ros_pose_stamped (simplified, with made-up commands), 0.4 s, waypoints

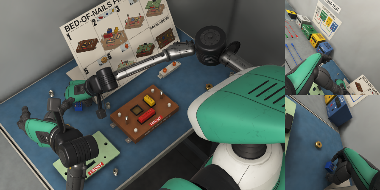R 634 61 22, 26 -18 -95, 70 72 5, 27, tips 15 17 125, 15 76 126, 6 44 74, -10 40 66, -21 39 60. L 467 246 359, 62 -67 -40, -64 -73 23, 96, tips 15 12 123, 21 -106 124, 4 -106 125, -13 -107 122, -28 -104 102. Camera -102 498 1156, 42 -43 -80, -73 -68 -1
right_pose: {position: {x: 0.6342, y: 0.0611, z: 0.0220}, orientation: {x: 0.376, y: 0.913, z: -0.034, w: 0.155}}
right_gripper: {position: 0.0275}
right_thumb: {thumb_x: 0.0152, thumb_y: 0.0173, thumb_z: 0.1246}
right_index: {index_x: 0.0152, index_y: 0.0759, index_z: 0.1256}
right_middle: {middle_x: 0.0062, middle_y: 0.0437, middle_z: 0.0741}
right_ring: {ring_x: -0.0098, ring_y: 0.0400, ring_z: 0.0661}
right_little: {little_x: -0.0209, little_y: 0.0387, little_z: 0.0600}
left_pose: {position: {x: 0.4667, y: 0.2458, z: 0.3587}, orientation: {x: 0.804, y: -0.233, z: 0.470, w: 0.281}}
left_gripper: {position: 0.0960}
left_thumb: {thumb_x: 0.0151, thumb_y: 0.0120, thumb_z: 0.1231}
left_index: {index_x: 0.0211, index_y: -0.1057, index_z: 0.1242}
left_middle: {middle_x: 0.0040, middle_y: -0.1062, middle_z: 0.1253}
left_ring: {ring_x: -0.0125, ring_y: -0.1069, ring_z: 0.1215}
left_little: {little_x: -0.0281, little_y: -0.1044, little_z: 0.1022}

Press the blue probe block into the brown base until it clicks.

right_pose: {position: {x: 0.6343, y: 0.0615, z: 0.0209}, orientation: {x: 0.374, y: 0.914, z: -0.034, w: 0.155}}
right_gripper: {position: 0.0206}
right_thumb: {thumb_x: 0.0152, thumb_y: 0.0214, thumb_z: 0.1246}
right_index: {index_x: 0.0152, index_y: 0.0699, index_z: 0.1257}
right_middle: {middle_x: 0.0061, middle_y: 0.0438, middle_z: 0.0744}
right_ring: {ring_x: -0.0099, ring_y: 0.0401, ring_z: 0.0661}
right_little: {little_x: -0.0211, little_y: 0.0391, little_z: 0.0596}
left_pose: {position: {x: 0.4669, y: 0.2458, z: 0.3586}, orientation: {x: 0.804, y: -0.233, z: 0.470, w: 0.281}}
